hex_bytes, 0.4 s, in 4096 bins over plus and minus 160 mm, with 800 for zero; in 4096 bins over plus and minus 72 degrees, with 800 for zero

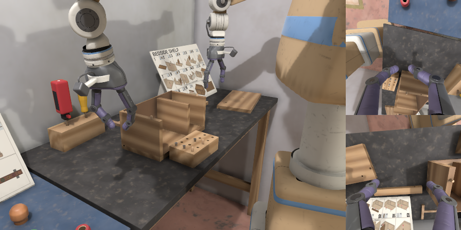R 172 267 1083, 0 100 0, -65 0 -76, 107, tips 0 -63 146, 0 61 147. L -125 238 569, 13 98 16, -94 7 35, 20, tips 0 19 146, 0 -18 147. Base. Camera 430, 0 36 93, 100 0 0

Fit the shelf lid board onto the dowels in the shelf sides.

80B4349E97FF801B9921F800800800800800800800800800800800800D75800800800800800800800800800
